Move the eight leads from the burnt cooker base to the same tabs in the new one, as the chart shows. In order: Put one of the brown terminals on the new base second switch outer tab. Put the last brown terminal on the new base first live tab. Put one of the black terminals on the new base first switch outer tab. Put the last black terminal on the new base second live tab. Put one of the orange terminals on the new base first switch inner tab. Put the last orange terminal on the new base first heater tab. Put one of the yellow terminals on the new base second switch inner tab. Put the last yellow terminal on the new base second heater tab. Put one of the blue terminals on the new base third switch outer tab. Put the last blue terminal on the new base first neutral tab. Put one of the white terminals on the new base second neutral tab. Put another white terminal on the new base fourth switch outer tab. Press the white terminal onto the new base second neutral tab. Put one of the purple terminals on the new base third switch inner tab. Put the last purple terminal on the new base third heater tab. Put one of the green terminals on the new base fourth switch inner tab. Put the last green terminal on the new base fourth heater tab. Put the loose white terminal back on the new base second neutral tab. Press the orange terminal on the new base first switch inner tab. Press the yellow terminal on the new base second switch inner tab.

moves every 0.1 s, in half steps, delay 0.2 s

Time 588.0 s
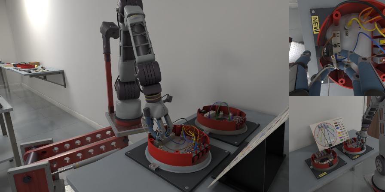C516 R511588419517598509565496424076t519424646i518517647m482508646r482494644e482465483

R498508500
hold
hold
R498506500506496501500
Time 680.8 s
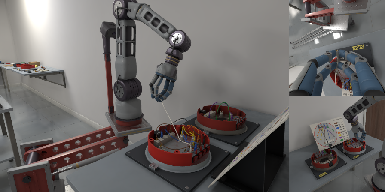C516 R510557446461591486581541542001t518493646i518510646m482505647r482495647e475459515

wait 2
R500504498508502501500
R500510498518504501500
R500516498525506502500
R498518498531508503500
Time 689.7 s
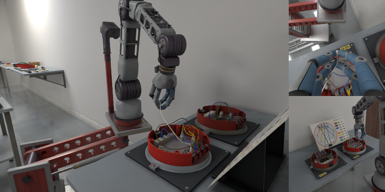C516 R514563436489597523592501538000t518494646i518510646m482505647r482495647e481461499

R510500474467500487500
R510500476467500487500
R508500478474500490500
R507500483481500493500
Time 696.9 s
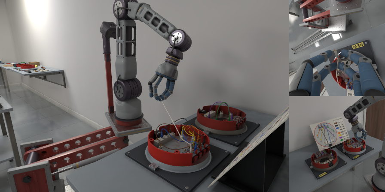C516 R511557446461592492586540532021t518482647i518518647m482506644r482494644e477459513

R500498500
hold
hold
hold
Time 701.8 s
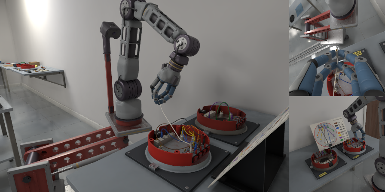C516 R510561447457587523587533537001t518492647i518509647m482505647r482495647e488462497

R494526501535506500500
R496526503535506500500
R497524505535506500500
R495524505535506500500
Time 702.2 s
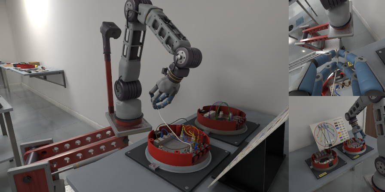C516 R509566448458578547588523541001t518492647i518509647m482505647r482495647e494466483

R494526503535506500500
R494526503535506502500
R495526505535506502500
R495526505535506500500
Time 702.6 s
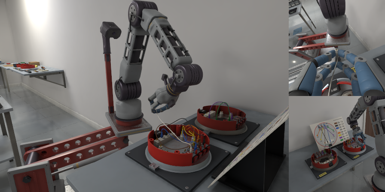C516 R508571449460562568590513541001t518492647i518509647m482505647r482494647e498474469

R495524507533506500500
R497520505526504499500
R499516504520504501500
R498508502512502500500
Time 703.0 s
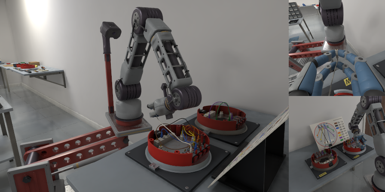C516 R507576451463543582592503539001t518492647i518509647m482505647r482494647e501482457

R498502500
hold
hold
R500500502
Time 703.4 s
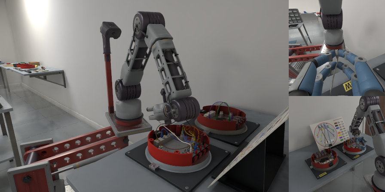C516 R507577451464537586592500538001t518492647i518509647m482505647r482494647e502484455

R499500504
R497500507
R495500509
R495500509
R497500509
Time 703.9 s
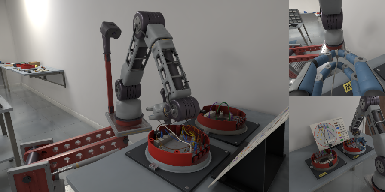C516 R507578452464537586592500538001t518492647i518509647m482505647r482494647e502484456

R497500509
R497500509
R495500509
R495500509
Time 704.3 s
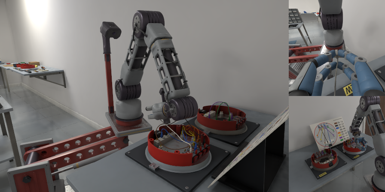C516 R506578454464537586592500538001t518492647i518509647m482505647r482494647e501483456

R495500509
R497500509
R497500509
R500500498
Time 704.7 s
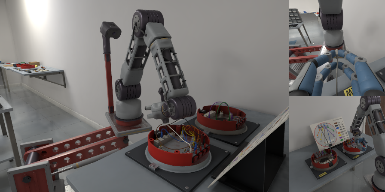C516 R505578456464537586592500538001t518492647i518509647m482505647r482494647e501482457

R501500496
hold
hold
hold
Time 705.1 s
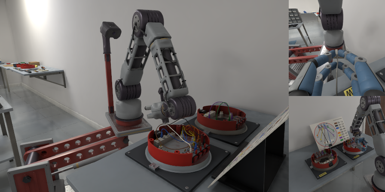C516 R505578456464537586592500538001t518492647i518509647m482505647r482494647e501482457

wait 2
R498500502
R499500504
R499502504
R499502504
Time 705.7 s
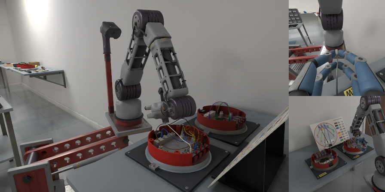C516 R505578456464537586592500538001t518492647i518509647m482505647r482494647e501482457

R499500504
R499500504
hold
hold
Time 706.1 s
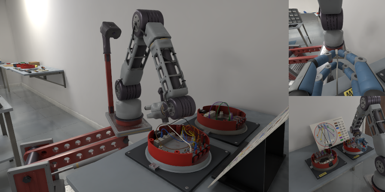C516 R505578457464537586592500538001t518492647i518509647m482505647r482494647e501482457

R498500502
Rt501507497i500489495m500488494r500512494
Ri500490496m500488495r500512495
Rt501506497m500489495r500511495
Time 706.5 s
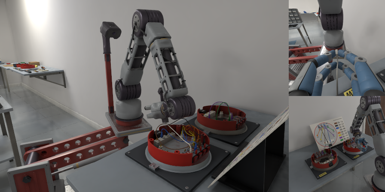C516 R505578457464537586592500538001t518492647i518509647m482505647r482494647e501482457

Ri500491496
hold
Rm500489495
Rt500506498
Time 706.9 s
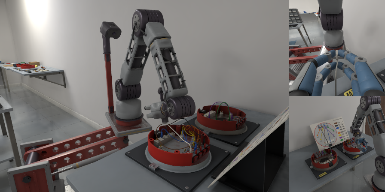C516 R505578457464537586592500538001t519492646i518509647m482505647r482494647e501482458

R500500500r500510495
R503500493
R505500485
R507500483
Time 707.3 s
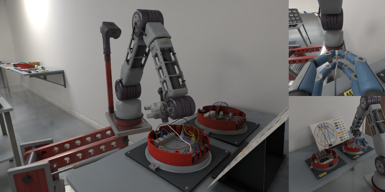C516 R505578456464537586592500538002t519492647i518509647m482505647r482494647e501482457

R507500483
R504500489
R501500496
hold
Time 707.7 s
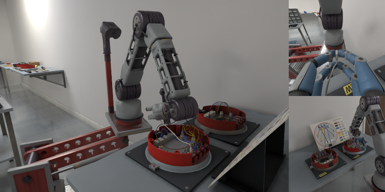C516 R506578453464537586592500538002t519491647i518509647m482505647r482494647e502484456

hold
Rt500508496i501489495m500487494r500513494
Rt500514493i501480490m500478488r500522488
Rt500520489i501471483m500470481r500530481
Ri501471483m500470481r500531481
Ri501471483m500470481
